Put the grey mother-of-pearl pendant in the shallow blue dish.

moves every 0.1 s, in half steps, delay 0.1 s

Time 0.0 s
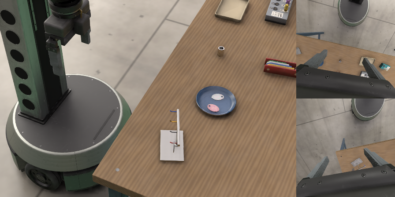C546 R458687461500600500542500591110e403590465 L517688558500600500542500591110e514579611

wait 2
R500498492500500496500
R500498482500500492500
R499498470500500486500
R497500458500502480500e446524493
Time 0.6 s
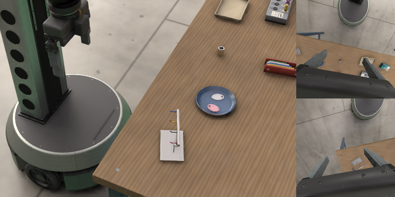C546 R459687459503600500542499591110e400591464 L518688558500600500542500591110e514579611

R497502448498502474500e434532493
R499506442496500472500
R501512440497498470500
R505520438497498466500e428580489
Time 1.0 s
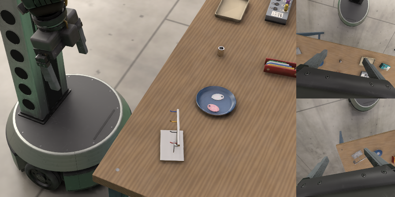C546 R458687450517599500542493590110e388598463 L517688558500600500542500591110e514579611

R511530438495496464500
R521538444493494464500
R535546453493492466500e464608489
R551552463491490468500e482620488
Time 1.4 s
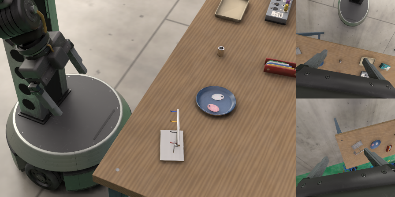C546 R460693436543590498536485592110e374616460 L517688558500600500542500591110e514579611

R566556473489488470500e504618488
R582552483487484472500e524608488
R588550494486484476500e536602493
R598538504484484478500e548584493
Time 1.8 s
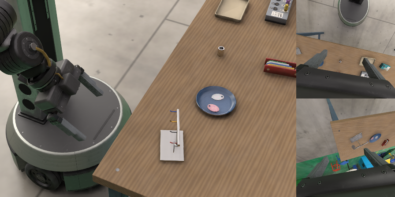C546 R473705430562579497524485596110e374640458 L517688558500600500542500591110e514580611

R600532512484484482500e556572495 L500500502
R596522516484484484500e560558495
R588516520486486488500e556544497
R572508517488488490500
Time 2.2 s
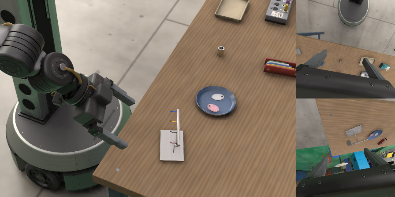C546 R493712432573569498510493599110e386656457 L517687558500600500542500591110e514579611

R556502515490490492500
R538500511492494496500
R520500506496498498500
hold
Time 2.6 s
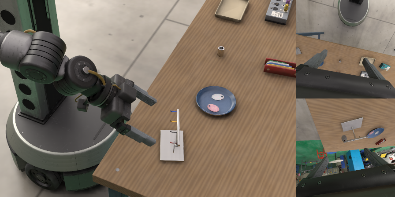C546 R505713434576565499503499600110e394662457 L517688558500600500542500591110e514579611

hold
hold
hold
R498516502500500502460
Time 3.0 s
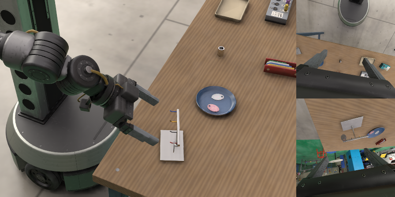C546 R506713435576564498502500600110e395663457 L517687558500600500542500591110e514579611

R498534502500500506460
R498556500500500510460
R500566498500500510460
R504570500502500510460
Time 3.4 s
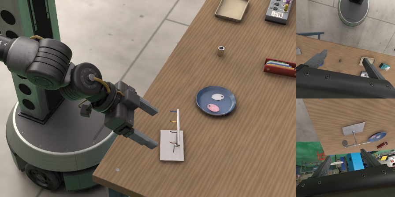C546 R506721435573568498502500600083e397665457 L517687558500600500542500591110e514579611

R508562500500500510460
R510542500500500508500
R510526502500500506500
R506510502
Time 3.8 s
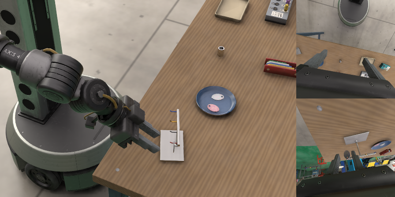C546 R508732435569572499502500600036e402671459 L517688558500600500542500591110e514579611

hold
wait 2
R500500500
R512504498e514498498
R530512499
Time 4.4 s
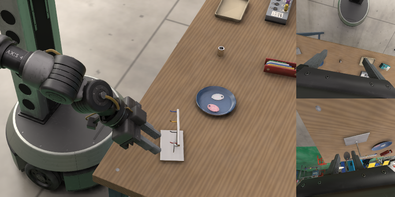C546 R508733435569573499502500600036e404671459 L517687558500600500542500591110e514579611

R542516499
R538518501
R528512500
R514506500
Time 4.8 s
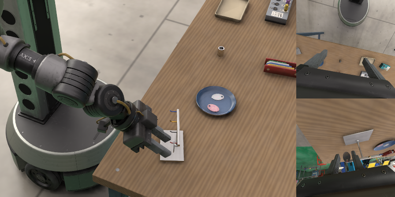C546 R515736434569573499502500600036e412673460 L517688558500600500542500591110e514579611

hold
hold
R500498500500500502486
hold
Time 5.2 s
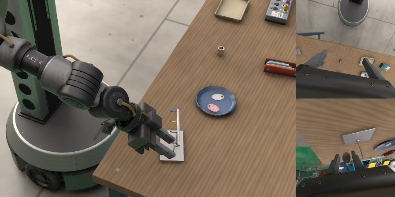C546 R517737434569573499502500600036e414674460 L517687558500600500542500591110e514579611

R502500500500500500500
hold
hold
hold
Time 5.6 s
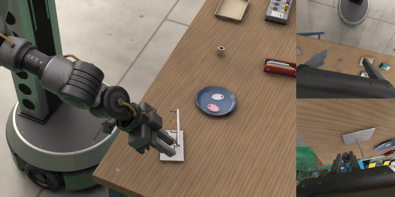C546 R517737434568573499502500600024e414674460 L517688558500600500542500591110e514579611

hold
R494498500
R490498500
R486494500
R484492502
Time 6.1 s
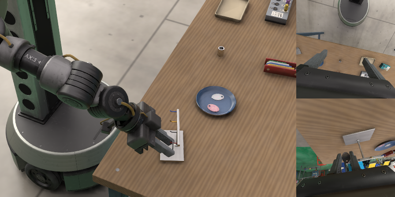C546 R516737434568573499502500600024e413674460 L517688558500600500542500591110e514579611

R480490502
R480490502
R486492502
hold
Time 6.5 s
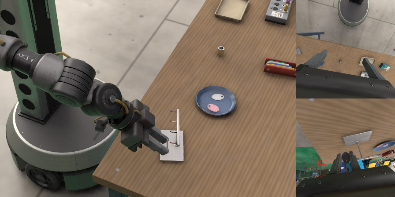C546 R512735434568573498502500600024e409672459 L517688558500600500542500591110e514579611

hold
hold
R488482506494496502500
R480462516488492506500
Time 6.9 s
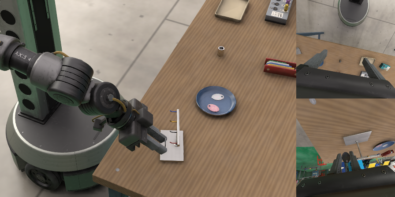C546 R512735435568573499502500600024e408672459 L517688558500600500542500591110e514579611

R495452542482486510500
R525458568478482512500
R553474579476480512500
R571490579478480512500
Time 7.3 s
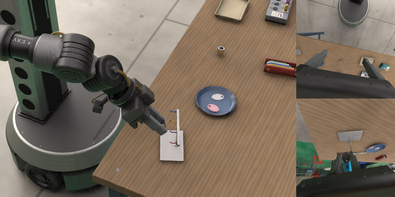C546 R511727442564577495493512599024e407668458 L517687558500600500542500591110e514579611

R577504577478480514500
R577508575478480514500
R575512571478480514500
R577516571478480514500
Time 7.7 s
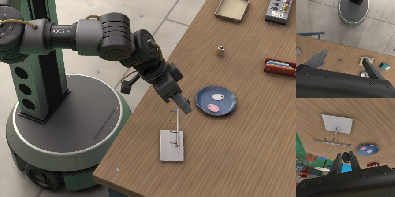C546 R528727460557581491475528593024e424671461 L517688558500600500542500591110e514579611

R579524569478478516500e609498540
R579528565480478516500e607494546
R579534561480478516500
R573542559482480516500
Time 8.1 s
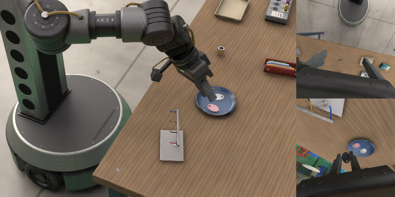C546 R544732474550586487458537583024e446672469 L517687558500600500542500591110e514579611

R559548549484482514500
R541548533482478512500
R522532516472452511500
R508512504460424515500
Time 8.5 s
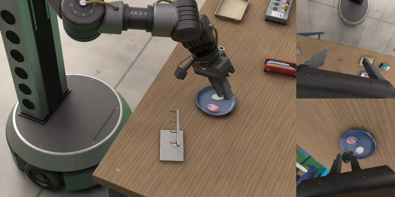C546 R556742483544588483441543568024e464672481 L518688558500600500542500591110e514579611

R500500498454408517500
R498500500454404519500
R498500500454404519500
R500500500454404519500
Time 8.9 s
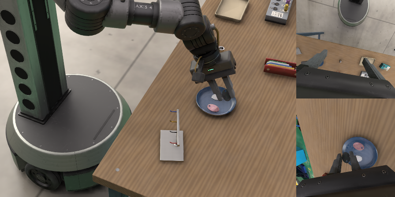C546 R556742483544588483411545502024e467667481 L517687558500600500542500591110e514579611

R500500500452404519500
R500498500454404517500
R498498500454404517500e514458498
R498500500456408517500
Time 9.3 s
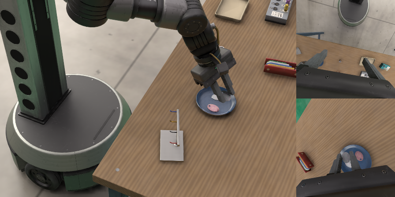C546 R556742483544588483425526439024e469660480 L517688558500600500542500591110e514579611

R500506502466434513500
R500514502482464508500
R500512500492486502500
R498504500498496500500
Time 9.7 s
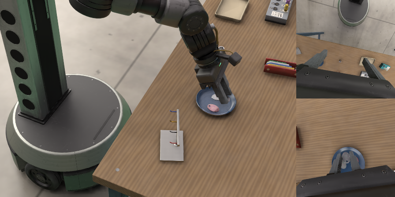C546 R556744483543588483462501408024e472655481 L517688558500600500542500591110e514579611

R498500500
hold
hold
R502510500
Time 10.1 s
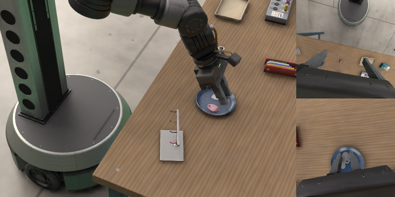C546 R556744483544588483463500407024e472655481 L517687558500600500542500591110e514579611

R502520496
R502522496
R502516498
R500512502
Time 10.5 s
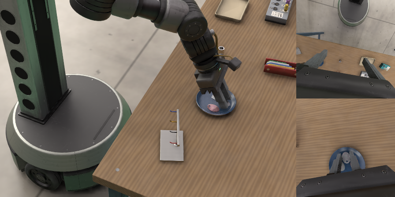C546 R557748482544588483463500407024e472657482 L517688558500600500542500591110e514579611

R498506502500500500507
hold
R500500500
hold
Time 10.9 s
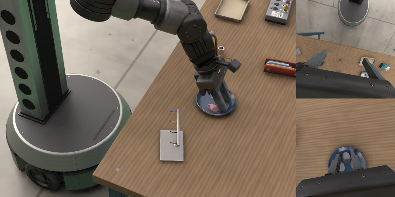C546 R557749482544588483463500407031e472658483 L517687558500600500542500591110e514579611

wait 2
R500490502
R498476502500500500509
R492452502
R486430506500500500528
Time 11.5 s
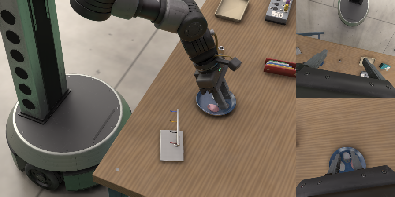C546 R556747482544588483463500407031e472657482 L517688558500600500542500591110e514579611

R480412506
R480410508500498500515
R482424506
R488444506
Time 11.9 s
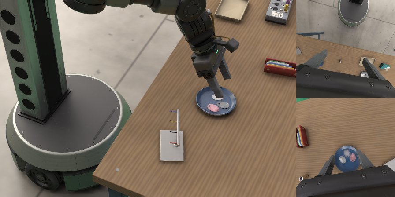C546 R553731484544588483464500407070e468647476 L517688558500600500542500591110e514579611

R494472504
hold
R500500500
hold
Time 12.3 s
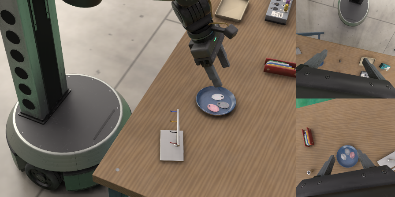C546 R551724484544588483464500407070e466643474 L517688558500600500542500591110e514579611

hold
hold
hold
hold
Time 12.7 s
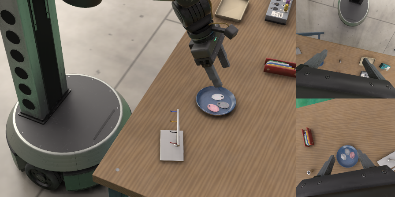C546 R551724484544588483464500407070e466643474 L517687558500600500542500591110e514579611

hold
hold
hold
